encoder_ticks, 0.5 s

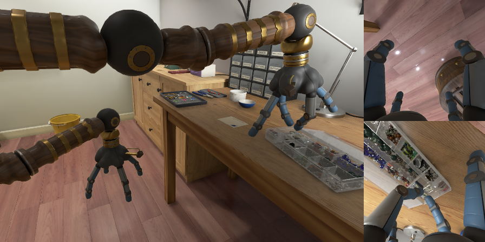R joints 8 82 24 23 -27 -90 -80, 978 -458 819, 19 -10 -98, 47 88 0, 12, tips 0 -15 178, 138 0 165, 0 16 177, -136 0 165. L joints -79 44 88 100 -45 -98 75, 586 22 497, 0 0 -100, 0 -100 0, 195, tips 0 110 179, 110 0 179, 0 -110 179, -110 0 179. Torso joints 92. Camera 346 -670 1051, 60 70 -37, 76 -65 1
2139,2982,2326,2306,1737,1022,1139,12,0,-15,178,138,0,165,0,16,177,-136,0,165,1144,2550,3045,3181,1540,929,2896,195,0,110,179,110,0,179,0,-110,179,-110,0,179,92

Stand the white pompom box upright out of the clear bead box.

2139,2981,2326,2307,1737,1021,1138,0,0,-6,179,146,0,158,0,9,179,-146,0,157,1144,2550,3044,3180,1540,929,2896,195,0,110,179,110,0,179,0,-110,179,-110,0,179,92
